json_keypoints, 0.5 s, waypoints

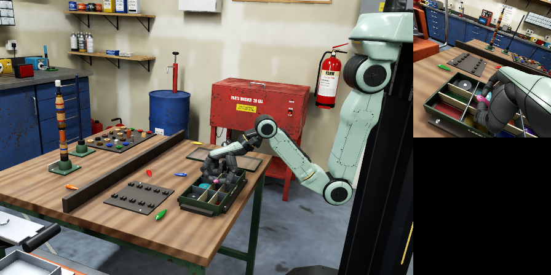R 530 -70 48, 21 24 -95, 82 -57 4, 4, tips 23 39 128, 25 71 130, 8 54 76, -13 52 67. Base. Camera 801 939 562, -21 -93 -32, -98 20 5
{"arm": {"points": [504.2, -99.5, 161.6, 519.9, -63.4, 47.6, 539.9, -77.2, 48.6], "thumb": [22.6, 39.2, 128.1], "index": [24.6, 71.3, 130.3], "middle": [8.1, 53.7, 75.7], "ring": [-13.4, 52.1, 67.2]}, "base": [0.0, 0.0, 0.000]}

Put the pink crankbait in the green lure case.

{"arm": {"points": [505.1, -100.5, 151.3, 522.7, -64.9, 37.6, 539.1, -76.2, 38.4], "thumb": [23.5, 45.1, 125.8], "index": [25.5, 65.7, 127.8], "middle": [8.2, 53.4, 76.1], "ring": [-13.4, 52.2, 67.2]}}
